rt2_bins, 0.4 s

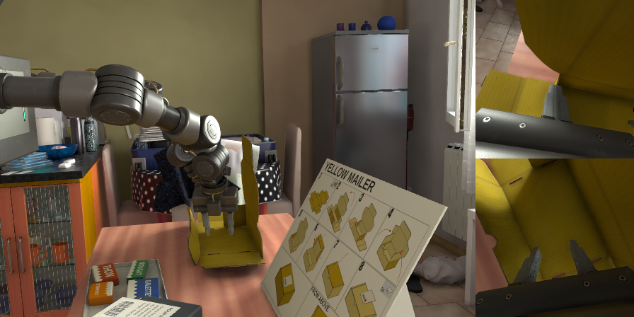R 644 -59 49, 8 35 -93, 98 -19 1, 50. L 691 114 82, 68 2 -73, 3 -100 0, 0. Base. Camera 601 -1279 420, 8 99 -15, 100 -9 -4

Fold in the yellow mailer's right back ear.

0 136 64 131 141 126 61 138 128 128 128 128 128 128 255 128 128 128
